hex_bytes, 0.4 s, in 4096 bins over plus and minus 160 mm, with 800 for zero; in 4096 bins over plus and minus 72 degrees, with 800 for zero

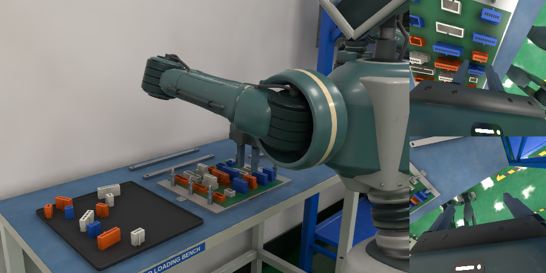R 476 212 1256, 0 100 0, 90 0 43, 110. L 128 406 1061, 0 100 0, 68 0 -73, 40. Base. Camera 483, 0 29 96, 100 -1 0

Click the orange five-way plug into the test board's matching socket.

8008008008008008000003776677828047FD75EAED800800800
